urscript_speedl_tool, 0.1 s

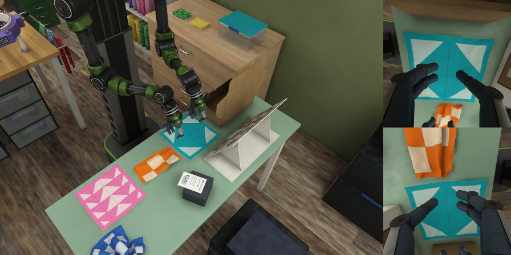R -60 1110 883, 0 100 0, -69 0 72, 33, tips 0 -25 145, 12 24 147, -12 24 147. L 56 1109 995, 0 100 -1, 70 0 -72, 32, tips 0 25 146, 12 -24 147, -12 -24 147. Base. Camera 1204, 2 77 64, 100 -2 0

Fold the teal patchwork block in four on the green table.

speedl(in_tool([0.000, 0.000, 0.000, 0.00, 0.00, 0.00]), a=5) # right
rq_move(188) # right
set_thumb([0.000, 0.000, 0.000]) # right
set_index([0.000, 0.000, 0.000]) # right
set_middle([0.000, 0.000, 0.000]) # right
speedl(in_tool([0.000, 0.000, 0.000, 0.00, 0.00, 0.00]), a=5) # left
rq_move(190) # left
set_thumb([0.000, 0.000, 0.000]) # left
set_index([0.000, 0.000, 0.000]) # left
set_middle([0.000, 0.000, 0.000]) # left
set_base([0.000, 0.092, -0.02])
